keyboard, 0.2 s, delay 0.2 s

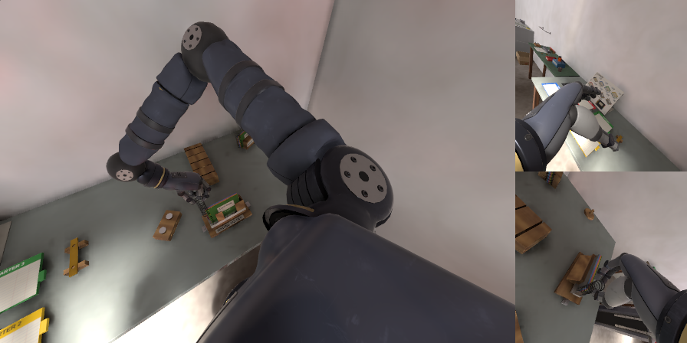R -198 501 283, 14 97 -22, 86 -1 50, 17, tips 14 30 124, 23 63 125, 6 62 125, -10 43 56, -22 42 50. L -477 202 -243, -22 43 88, 97 17 16, 96, tips 15 12 123, 21 -106 124, 4 -106 125, -13 -107 122, -28 -104 102. Base. Head -57 52. Camera 1490, 0 78 62, 100 0 0

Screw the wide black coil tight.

R> d1 q1 x14 thumb 0 -9 3 index 1 4 0 middle -1 6 2
